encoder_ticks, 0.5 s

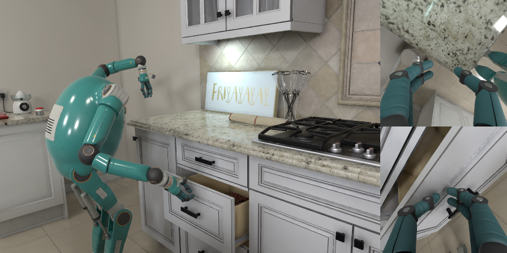R joints -22 20 32 100 -89 37 -110, 255 -529 643, 81 2 -59, -41 -70 -58, 13, tips 0 -16 145, 12 14 147, -12 14 147. L joints 121 80 -73 111 -66 90 -84, 453 198 1067, 7 -13 -99, -82 -58 2, 40, tips 0 29 145, 12 -28 147, -12 -28 146. Torso joints 421. Base. Camera -569 -1666 1242, 58 79 -19, 80 -60 -3
1797,2277,2415,3186,1034,2469,793,13,0,-16,145,12,14,147,-12,14,147,3430,2963,1215,3311,1295,3076,1087,40,0,29,145,12,-28,147,-12,-28,146,421,0,0,2048

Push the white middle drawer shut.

1866,2313,2384,3174,933,2447,907,15,0,-17,147,12,14,146,-12,14,146,3430,2963,1216,3310,1295,3077,1087,40,0,29,145,12,-28,146,-12,-28,146,421,0,0,2048
